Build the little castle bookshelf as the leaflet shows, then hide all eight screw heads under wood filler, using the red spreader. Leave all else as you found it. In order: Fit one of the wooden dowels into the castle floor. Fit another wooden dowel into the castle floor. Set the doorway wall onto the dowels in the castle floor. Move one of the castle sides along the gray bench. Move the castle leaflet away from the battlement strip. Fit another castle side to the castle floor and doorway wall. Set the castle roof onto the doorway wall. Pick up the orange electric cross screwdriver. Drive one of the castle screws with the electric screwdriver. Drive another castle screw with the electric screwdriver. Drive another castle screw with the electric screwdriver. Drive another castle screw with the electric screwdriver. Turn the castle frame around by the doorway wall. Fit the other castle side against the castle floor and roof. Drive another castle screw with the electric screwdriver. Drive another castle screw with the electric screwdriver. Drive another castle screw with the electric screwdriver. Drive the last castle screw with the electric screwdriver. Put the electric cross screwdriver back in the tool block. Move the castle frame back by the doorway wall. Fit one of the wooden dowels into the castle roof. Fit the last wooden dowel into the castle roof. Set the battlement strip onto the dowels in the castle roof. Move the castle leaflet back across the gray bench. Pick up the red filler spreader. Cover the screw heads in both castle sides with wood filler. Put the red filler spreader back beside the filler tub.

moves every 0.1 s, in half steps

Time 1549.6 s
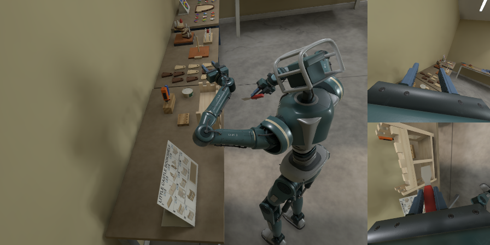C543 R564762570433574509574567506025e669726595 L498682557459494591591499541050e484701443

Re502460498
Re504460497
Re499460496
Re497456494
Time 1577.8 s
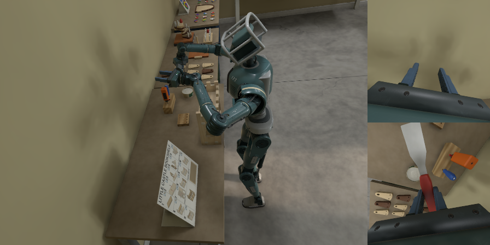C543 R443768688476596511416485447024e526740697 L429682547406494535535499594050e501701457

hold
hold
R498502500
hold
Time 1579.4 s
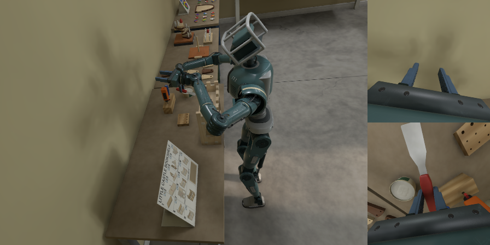C543 R440813679491600501451496413024e520754689 L429682547406494535535499594050e501701457

R490602479500466488500
R493594481500468490500e465524459
R495574485501474492500
R496544490499484496500
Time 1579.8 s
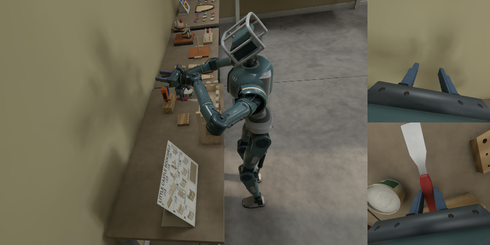C543 R438831675498600500471499404024e513760680 L429682547406494535535499594050e501701457

R499522494500492498500
hold
hold
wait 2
R498498500
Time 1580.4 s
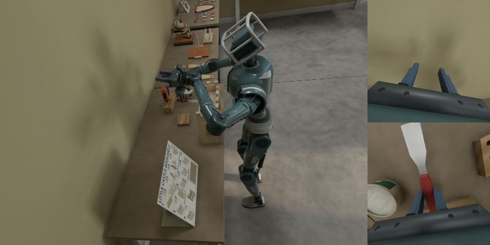C543 R438832675499600500473500404024e512761678 L429682547406494535535499594050e501701457

R498496502
hold
hold
hold
R496524501
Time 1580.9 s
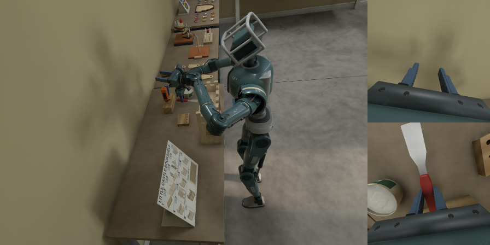C543 R438832675499600500473500404024e512761678 L429682547406494535535499594050e501701457

R492546501
R494546501
R496530501
R500516500
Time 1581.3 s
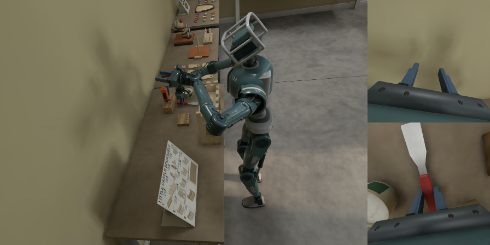C543 R437840675499600500472500404024e509763674 L429682547406494535535499594050e501701457

R500510500500502502526
hold
R500500500500500500500
hold
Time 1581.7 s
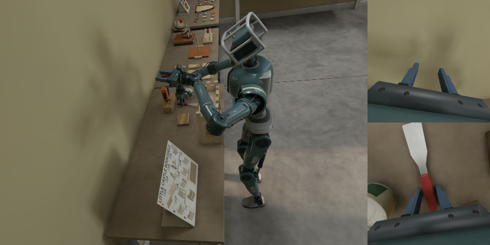C543 R437842675498600500472500404042e509764673 L429682547406494535535499594050e501701457

hold
hold
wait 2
R500490500
R500474500
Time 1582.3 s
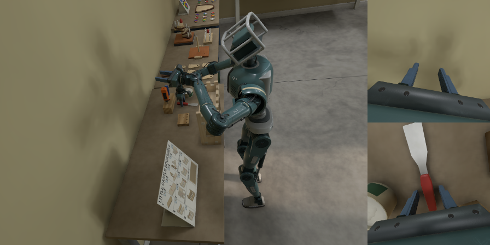C543 R437841675498600500472500404050e509764674 L429682547406494535535499594050e501701457

R500450500
R502432500500500500540
R506418501500500500540
R512412500500500500540
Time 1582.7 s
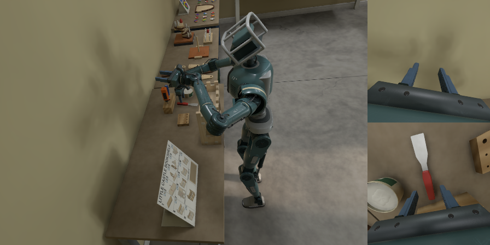C543 R437827675498600500472500404060e512760680 L429682547406494535535499594050e501701457

R522406498500500500540e523464543
R532402497500500498540
R538400496500500498532
R538400496
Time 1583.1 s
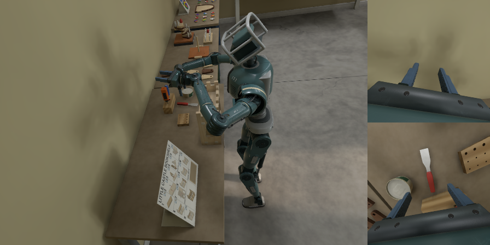C543 R443806674498600500472500404096e518752688 L429682547406494535535499594050e501701457

R538402496
R536406496
R528426497
R518450499
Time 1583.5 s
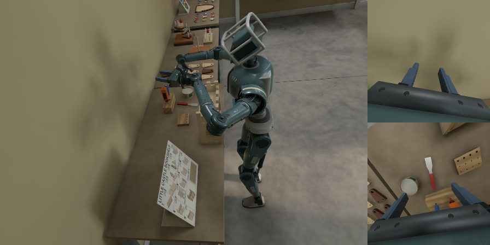C543 R451787673498600500472500404110e523746694 L429682547406494535535499594050e501701457

R508476499
hold
hold
hold
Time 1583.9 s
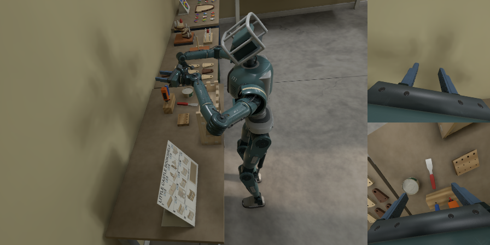C543 R452784673498600500472500404110e523745694 L429682547406494535535499594050e501701457

R500500500
hold
hold
hold
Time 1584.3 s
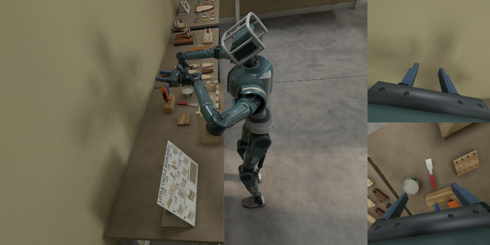C543 R452784673499600500472499404110e523745694 L429682547406494535535499594050e501701457

hold
hold
hold
hold
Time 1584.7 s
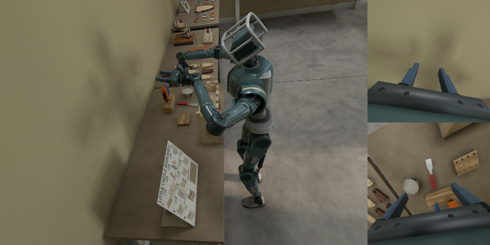C543 R452784673499600500472499404110e523745694 L429682547406494535535499594050e501701457

done
